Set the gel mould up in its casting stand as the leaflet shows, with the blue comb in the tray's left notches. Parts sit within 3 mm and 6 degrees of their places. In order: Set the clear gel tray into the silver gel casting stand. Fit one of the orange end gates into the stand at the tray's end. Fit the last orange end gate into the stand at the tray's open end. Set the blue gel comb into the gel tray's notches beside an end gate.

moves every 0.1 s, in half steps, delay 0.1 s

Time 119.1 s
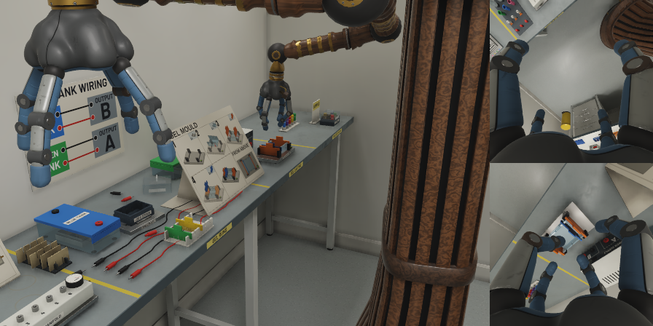C520 R524629733495600506411493546041t500470679i572500679m500530679r441500679e623534695 L445549408500600500526500597195t500610679i610500679m500390679r390500679e440493509

R533460482e526450501
R532476484e517422510
R526486486e507414514
R518494489e500444509
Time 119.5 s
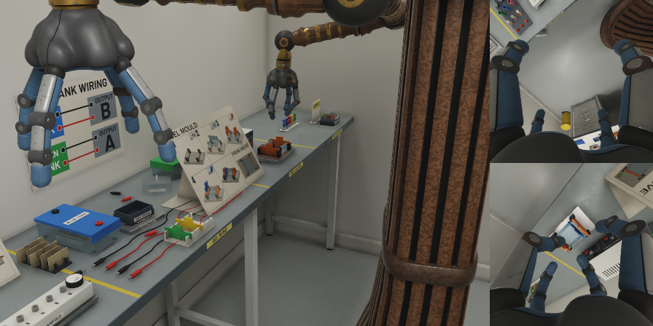C520 R530619730495600506411493546041t500470679i572500679m500530679r441500679e630521695 L445548407500600500526500597195t500610679i610500679m500390679r390500679e440493509

Re497476505
hold
hold
hold
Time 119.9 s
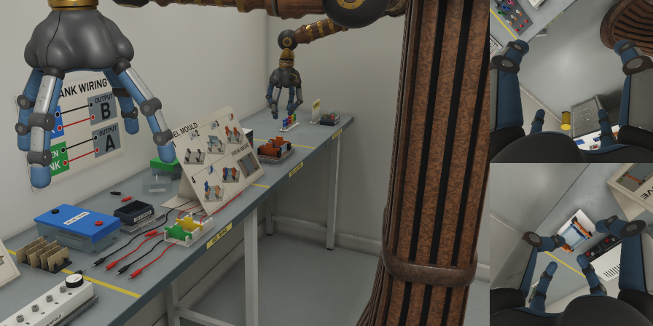C520 R532618729495600505411493546041t500470679i572500679m500530679r441500679e631513696 L445549407500600500526500597195t500610679i610500679m500390679r390500679e440494509

hold
hold
hold
hold
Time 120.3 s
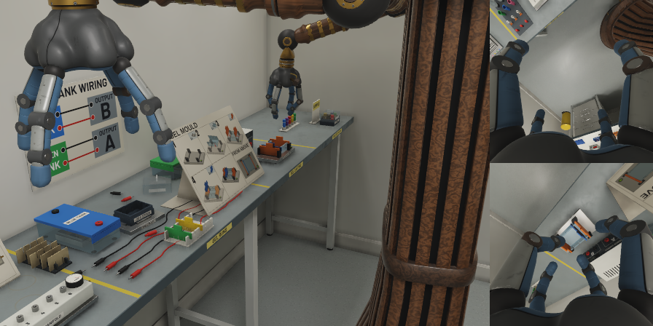C520 R532618729495600505411493546041t500470679i572500679m500530679r441500679e631513696 L445548408500600500526500597195t500610679i610500679m500390679r390500679e440494509

hold
hold
hold
hold
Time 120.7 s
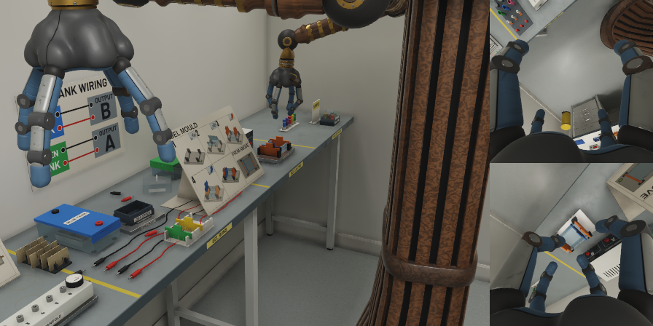C520 R532618729495600505411493546041t500470679i572500679m500530679r441500679e631513696 L445548407500600500526500597195t500610679i610500679m500390679r390500679e440494509

done
